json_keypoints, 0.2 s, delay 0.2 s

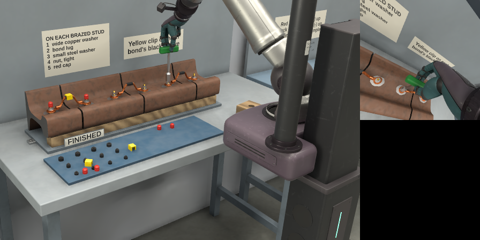R 684 -52 1044, -1 1 -100, 99 -12 -1, 14, tips 14 33 124, 24 61 125, 6 62 125, -10 43 56, -22 42 51. Base. Camera -712 1003 1539, 71 -57 -41, -61 -79 4
{"arm": {"points": [685.6, -52.3, 1163.6, 667.1, -49.4, 1043.9, 700.7, -53.6, 1043.4], "thumb": [14.4, 33.0, 123.8], "index": [23.7, 61.4, 124.7], "middle": [6.5, 62.4, 124.7], "ring": [-9.9, 42.7, 55.7], "little": [-21.8, 41.7, 51.1]}, "base": [0.0, 0.0, 0.000]}

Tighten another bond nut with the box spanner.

{"arm": {"points": [685.4, -50.9, 1160.8, 679.5, -42.3, 1040.8, 689.3, -59.8, 1040.8], "thumb": [18.4, 64.0, 109.8], "index": [20.7, 45.4, 118.7], "middle": [5.5, 47.4, 117.7], "ring": [-10.1, 42.6, 55.8], "little": [-21.1, 40.9, 51.7]}, "base": [-0.2, -0.1, 0.000]}
